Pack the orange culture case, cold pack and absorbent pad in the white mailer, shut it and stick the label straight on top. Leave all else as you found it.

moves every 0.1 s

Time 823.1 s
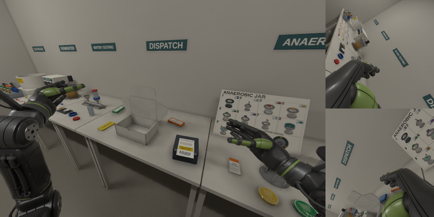C526 R558559325413488548548503588096t515488623i521606624m504606625r487607622l472604602e598627237 L417529352542483589590496457096t515512623i521394624m504394625r487393622l472396602e407612292

R501499499 L501499499
R500497499 L501496499
R500490499e500491501 L501489499e500490500
R500481500e500482500 L500481500e500482500
R501475500e501476501 L500475499e500476500
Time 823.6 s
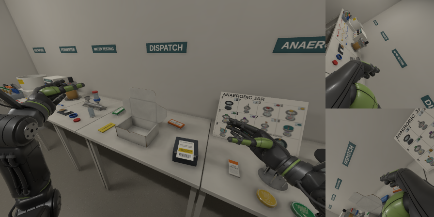C526 R558559325413488548548503588096t515488623i521606624m504606625r487607622l472604602e599628237 L417528352542483589590496457096t515512623i521394624m504394625r487393622l472396602e407612293

R501475499e501477502 L501474499e499475502
R501476499e500478502 L501476499e499477501
R501481499e499481498 L501481499e501482498
R500490499e498487495 L500489499e503491496
hold
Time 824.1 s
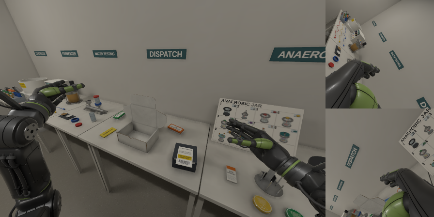C526 R558560325413488548548504588096t515488623i521606624m504606625r487607622l472604602e598627237 L417529352542483589590496457096t515512623i521394624m504394625r487393622l472396602e407612292

L501500499
hold
hold
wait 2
Li501500500r500513502l500503502
Li502500500m501500500r501546492l502524507
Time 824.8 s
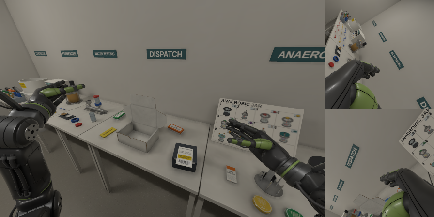C526 R558559325413488548548504588096t515488623i521606624m504606625r487607622l472604602e598627237 L418529352542483589590496457096t515512623i521394624m504394625r487397622l472396603e408612292

Li502500500m502500500r502560468l506556494
Lr502547450l507560465
Lr502519457l504535454
Lr501504477l501507468
Lr500500492l500499487
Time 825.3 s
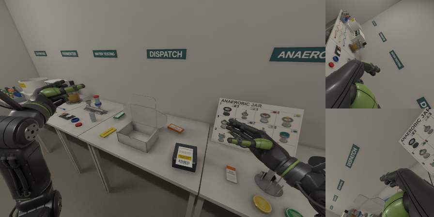C526 R558559325413488548548503588096t515488623i521606624m504606625r487607622l472604602e598627237 L418529352542483589590496457096t515512623i523394624m506394625r490460569l478462565e408612292

hold
Lr500500498l501500498
Ri501500500r500487501l500497502 Lr500500499l501500498
Ri502500500m501500500r500460494l502476507
Ri502500500m502500500r502440468l506444494 Ll500500499
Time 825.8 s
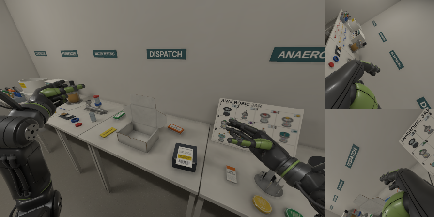C526 R558559325413488548548504588096t515488623i522605624m504606625r487588622l472596606e598627237 L418529352542483589590496457096t515512623i523394624m506394625r490460566l479461560e408612292

Rm502500500r503451451l507440465
Rr503478455l504465454
Rl501493468
Rl500501487
Rr500500497
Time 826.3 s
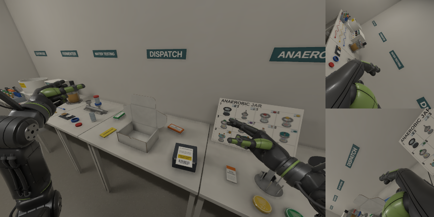C526 R558559325413488548548504588096t515488623i523606624m506606625r490540568l478539563e598627237 L418529352542483589590496457096t515512623i523394624m506394625r490460566l479461560e408612292

R500498499500500501500l501500497
R497496499500498503500
R493491498501496506500e502498503
R489487497501493510500e505496504
R485482496501490515500e505495506
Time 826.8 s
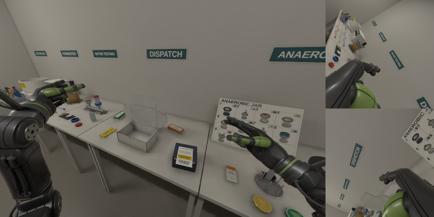C526 R555556324412480543542507590096t515488623i523606624m506606625r490540566l479539560e599626238 L418529352542483589590496457096t515512623i523394624m506394625r490460566l479461560e407611292

R481478495500487519500e504494508
R479475493498484522500e505492510
R478472491497481526500e506491511
R479470491494479530500e507490512
R481470491491476532500e507488513
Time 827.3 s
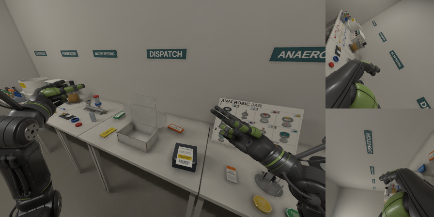C526 R544541320420443518505523597096t515488623i523606624m506606625r490540566l479539560e602622244 L418529352542483589590496457096t515512623i523394624m506394625r490460566l479461560e407612292

R483471491488473534500e508486514
R487472493485471536500e508485514
R491475498482470537500e508484515
R494480503478468538500e509482515
R497486509475467539500e509481514
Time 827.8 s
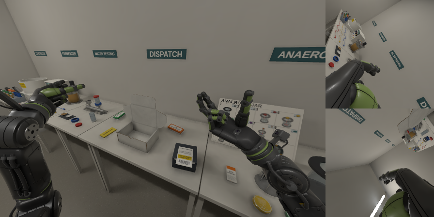C526 R539526318467406510437530571096t515488623i523606624m506606625r490540566l479539560e606614252 L418529352542483589590496457096t515512623i523394624m506394625r490460566l479461560e408612292

R501492515472468539500e509480513
R503498521470469539500e509479513
R505505525469470540500e508479512
R507514530468473540500e508478511
R509521532468477540500e508478510
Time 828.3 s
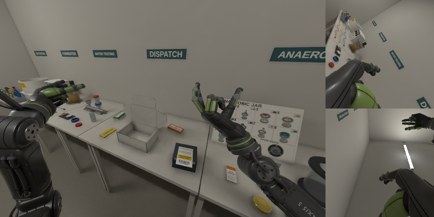C527 R542528333517420558402490515096t515488623i523606624m506606625r490540566l479539560e610603258 L418529352542483589590496457096t515512623i523394624m506394625r490460566l479461560e408612292

R511528533469480540500e508477509
R514533531470484540500e508477507
R517537529472489539500e508478506
R520539525475494537500e506479506
R523539520478498535500e506480504
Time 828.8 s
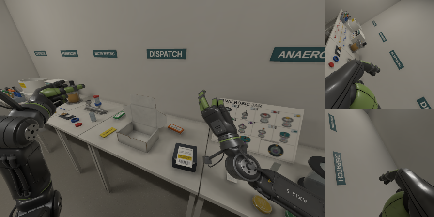C527 R550549351533483593429431512096t515488623i523606624m506606625r490540566l479539560e614591262 L418529352542483589590496457096t515512623i523394624m506394625r490460566l479461560e408612292

R525539516480502534500e506480504
R527537512483505531500e505482503
R528534508487507528500e504484502
R528531504490509525500e504485501
R527527501492510521500e503487501
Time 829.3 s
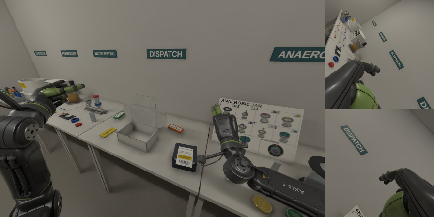C527 R564571358537530588477411540096t515488623i523606624m506606625r490540566l479539560e617582263 L418529352542483589590496457096t515512623i523394624m506394625r490460566l479461560e408612292

R525522499493510517500e502490501
R521517498495509514500e502491501
R517513497497507511500e502492500
R513508497499506508500e502493500
R509505497499504505500e501496500
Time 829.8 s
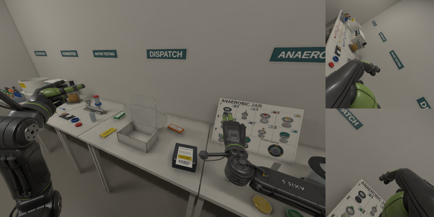C527 R574581357540546579505413548096t515488623i523606624m506606625r490540566l479539560e618577263 L418529352542483589590496457096t515512623i523394624m506394625r490460566l479461560e408612292

hold
hold
hold
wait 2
R500498498
hold
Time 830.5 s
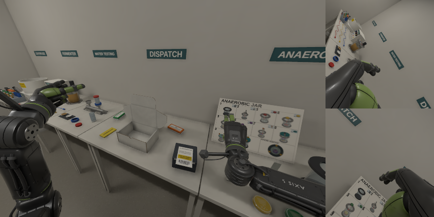C527 R575581357540547578507413549096t515488623i523606624m506606625r490540566l479539560e618577263 L418529352542483589590496457096t515512623i523394624m506394625r490460566l479461560e408612292

hold
hold
R502502500497498505500t500501500m500499500 L502504501499505504500
R504505502493496509500i500498501 L504509504498510508500t500499500m500501500
R504506504490494512500t500506502i500496502m500497501r500500499l500500499 L506512505497512511500
R504506504490494513500t500502501i500498501m500497500r499500500l499500500 L507512505497513511500i500501500
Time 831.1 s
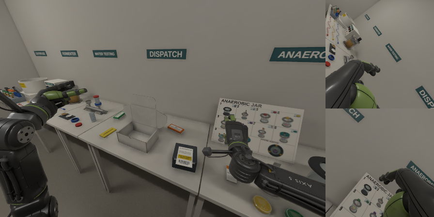C527 R576584358531558575514419557096t515490623i523604625m506605626r490540566l479539559e620576261 L419533353554491584584504446096t515511623i523394624m506394625r490460566l479461560e406614288

R503506504490494514500l500500501 L506513506497514511500
R503506504490494514500t500501500m500501499r500500501l500500501 L506513506498514512500m500501500
R503504503489495513500t500506501i500499500m500499500r500501500l501500499 L507512506498513512500
R503503502489495513500t500502500i500498500m500497500l500500499e505488495 L507512506497513511500t500499501i501501501
R503502503489495513500t500504501 L507513506497514511500
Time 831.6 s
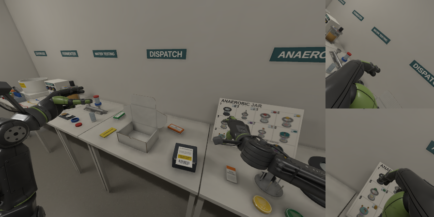C527 R576588360506577564525437574091t515495625i523601625m506602625r490540566l479539559e623572257 L424541357573508568566516427096t515511623i523395624m506395625r490460566l479461560e401614282

R503501502489495513500t500499500i501498500m500497500 L507513506497514512500m500501500
R503500502489495513500t500504501i500498501 L507513506497513512500i500501500
R503500502489496513500t500500499i500498500m500498500 L508513507497513511500t500498501
R502500501489496513500t500504500i500497500m500497500 L508512506497514511500t500499500m500501500
R502499501488496513500t500500499 L508512506497514512500t500499500i500501500
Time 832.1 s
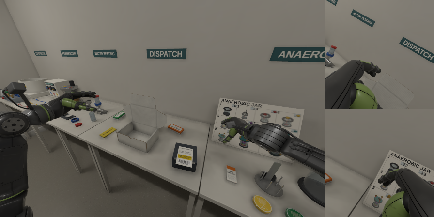C527 R576589361482587546530461587085t515497625i523597626m506598625r490541566l478539559e624567256 L428550360584528546540523412096t515509624i524397625m506396625r490460566l479461560e396610280

R503499501488497513500t500505501i500499500m500496500 L508513506497513512500m500501500
R502500501488497513500t500499500i500499500m500499500 L508513507497513511500m500501500
R502500501488496513500t500503500m500498500 L508512507497513511500
R502500500488496512500t500499499i500498500m501500500e497493506 L508512506497513512500t500499500m500502500
R501500500489497511500t500503500i500499500m500497500 L509512506497513512500
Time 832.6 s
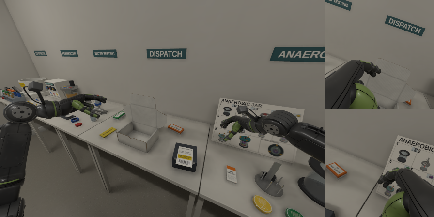C527 R576589362459588523530489595080t516500625i523595626m506595625r490541566l478539559e623564258 L432558363584549522512524404095t515508624i524398625m506398625r490460566l479461560e391602283

R501499500491498509500t499498500m500501500 L509513506497514512500i500501500
R501499499495499506500m500501500 L509513507497514511500
Rm500501500 L509512507497513511500t500499500i500501500
L509513506497513511500
L509513506498513511500i500501500m500501500
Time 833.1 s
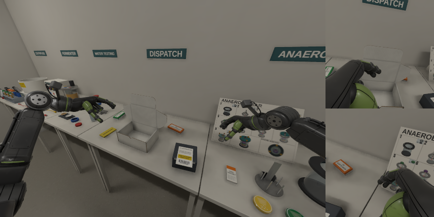C527 R576589361451586515529500596081t515498625i523595626m506595625r490541566l478539559e622564260 L436566366575567498482517403092t515507624i524400625m506399625r490460566l479461560e391592290

L510513506498513512500
L511512506497513512500
L509511505497512510500
L508509504498510508500
L505505501499505505500
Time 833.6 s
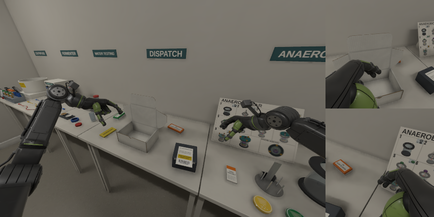C527 R576589361451586515529500596081t515498625i523595626m506595625r490541566l478539559e622564260 L440574369558579479457507410091t515506624i524401625m506400625r490460566l479461560e396585299

hold
hold
L500498499
hold
B501504498
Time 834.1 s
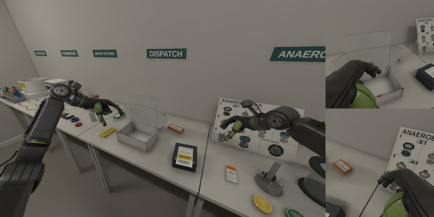C527 R576589361451586515529500596081t515498625i523595626m506595625r490541566l478539559e622564260 L440574369556580478456506410091t515506624i524401625m506400625r490460566l479461560e397585300

B502511495
B504519491
B506526488
B507533485
B508539481
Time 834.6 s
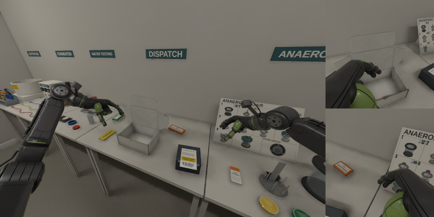C527 R576589362450586515529500596081t515498625i523595626m506595625r490541566l478539559e621564260 L440574370556580478456506410091t515506624i524401625m506400625r490460566l479461560e396585301

B510545478
B512550476
B513555474
B513558472
B514561471
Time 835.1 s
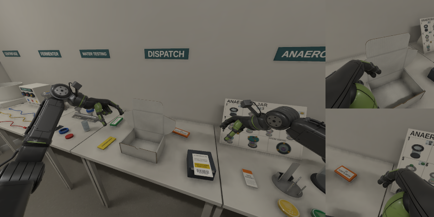C527 R576589362451586515529500596081t515498625i523595626m506595625r490541566l478539559e621564260 L440574370556580478456506410091t515506624i524401625m506400625r490460566l479461560e397585300

B515562470
B515563470
B515564469
B514564470
R500499499 B514562471
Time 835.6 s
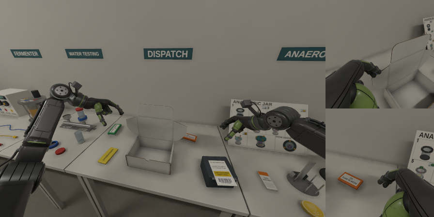C527 R576589361451586515529500596081t515498625i523595626m506595625r490541566l478539559e622564260 L441574369556580478456506410091t515506624i524401625m506400625r490460566l479461560e397585300

B513559472
B513554473
B512550476
B510545478
B508540481
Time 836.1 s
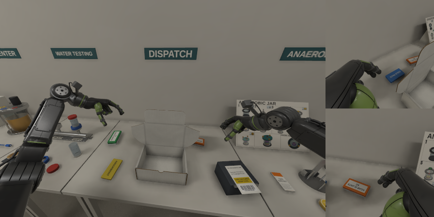C527 R577589361451586515529500596081t515498625i523595626m506595625r490541566l478539559e622564259 L441574369556580478456506410091t515506624i524401625m506400625r490460566l479461560e397585300

R501498498500500500500 B507533484
B506526488
B504519491
R502500498 B503512494
hold
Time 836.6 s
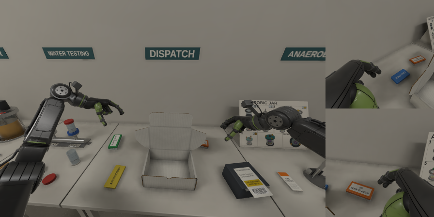C527 R577589361451586515529500596081t515498625i523595626m506595625r490541566l478539559e623564259 L441574369556580478456506410091t515506624i524401625m506400625r490460566l479461560e398585300

hold
hold
hold
hold
hold
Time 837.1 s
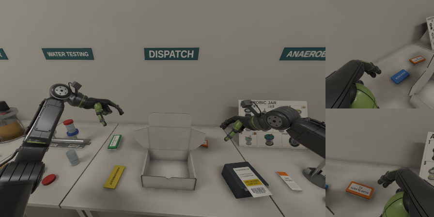C527 R576589361451586515529500596081t515498625i523595626m506595625r490541566l478539559e622564260 L440574369556580478456506410091t515506624i524401625m506400625r490460566l479461560e397585300

hold
hold
R501500500 L502499499
R499504505 L507504502
R495510512 L514510506
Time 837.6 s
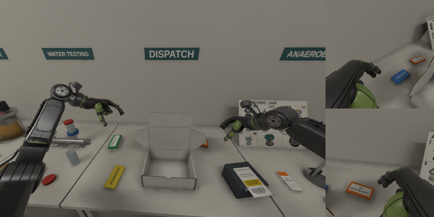C527 R576590362451586515529500596081t515498625i523595626m506595625r490541566l478539559e621564261 L441575370556580478456506410091t515506624i524401625m506400625r490460566l479461560e397585301

R492518522 L523518510500501499500
R490524530 L530523514
R489528534 L535527516499500499500
R488529534 L536528516499500499500
R488529531 L536528516500501499500
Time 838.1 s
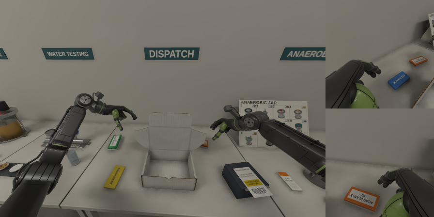C527 R570603378450586514529501596081t515498625i523595626m506595625r490541566l478539559e609570274 L457588378557578476455505411091t515506624i524401625m506400625r490460566l479461560e406592305

R489526526 L535528516500501498500
R491519519 L536527516
R495512512 L536528516500500499500
R498506506 L537528516500500499500
L537528516500500499500
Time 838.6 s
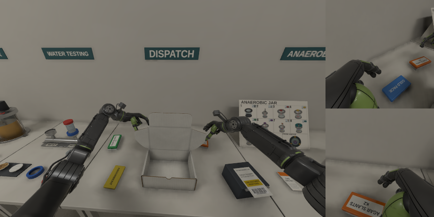C527 R566613388451586515529500596081t515498625i523595626m506595625r490541566l478539559e599574281 L477604387559576475454506411091t515506624i524401625m506400625r490460566l479461560e420597310

L534525515500501499500
L530523514
L522517510
L515511506
L508504502
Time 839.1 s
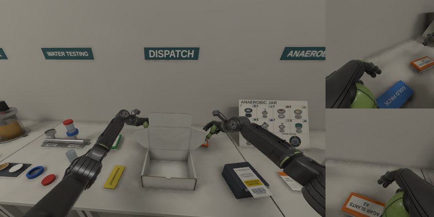C527 R566613388451586515529500596081t515498625i523595626m506595625r490541566l478539559e598574281 L490615394560576474453506412091t515506624i524401625m506400625r490460566l479461560e432598314

hold
L500499499500500499500
hold
hold
L500498498
hold
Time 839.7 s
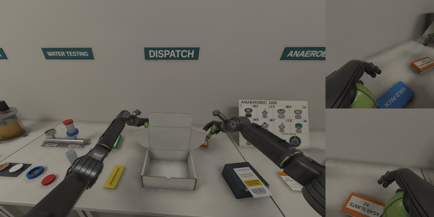C527 R566613388451586515529500596081t515498625i523595626m506595625r490541566l478539559e598574281 L491616394561575474454506412091t515506624i524401625m506400625r490460566l479461560e433598314

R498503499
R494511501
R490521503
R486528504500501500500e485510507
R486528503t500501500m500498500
